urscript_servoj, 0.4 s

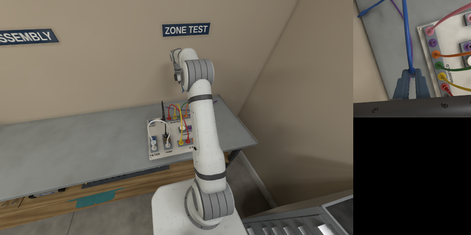R joints 3 41 64 -13 78 102, 706 -81 214, -5 -21 -98, -98 21 0, 10. Torso joints 462. Base. Head -13 46. Camera 2 132 675, 68 -16 -72, -22 -97 0
servoj([0.0516, 0.7135, 1.1144, -0.2213, 1.3574, 1.7781])
rq_move(232)
set_torso([0.462])
set_base([0.000, 0.000, 0.0000])
set_head([-0.2252, 0.8018])

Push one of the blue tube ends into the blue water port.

servoj([-0.1507, 0.8055, 1.0506, -0.3792, 1.5026, 2.1119])
rq_move(254)
